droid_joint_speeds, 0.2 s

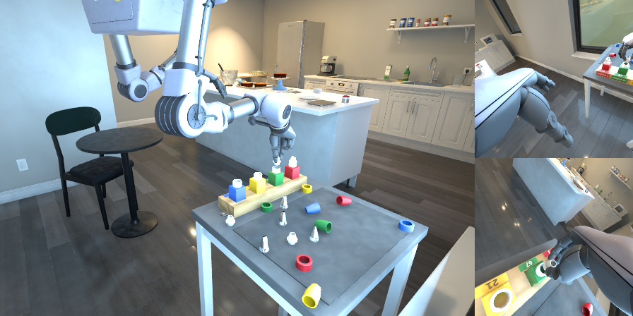R joints -26 4 119 15 -58 -19, 322 -254 993, 0 0 -100, 95 30 0, 13, tips 15 34 124, 22 62 125, 5 61 125, -12 42 56, -28 40 51. L joints 9 12 114 48 -95 -16, 460 194 1146, -18 -26 -95, -77 64 -3, 96, tips 15 12 123, 26 -105 124, 5 -106 125, -16 -106 122, -40 -102 103. Torso joints 713. Base. Camera -470 -720 1347, 72 59 -37, 63 -77 1

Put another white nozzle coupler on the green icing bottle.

[-0.02, 0.17, -0.15, 0.32, 0.23, 0.03, 1.00, 0.000, 0.000, 0.000, 0.000, 0.000, 0.000, 0.000, 0.000, 0.000, 0.000, 0.000, 0.000, 0.000, 0.000, 0.000, 0.00, 0.00, 0.00, 0.00, 0.00, 0.00, 0.00, 0.000, 0.000, 0.000, 0.000, 0.000, 0.000, 0.000, 0.000, 0.000, 0.000, 0.000, 0.000, 0.000, 0.000, 0.000, 0.000, 0.000, 0.000, 0.00]
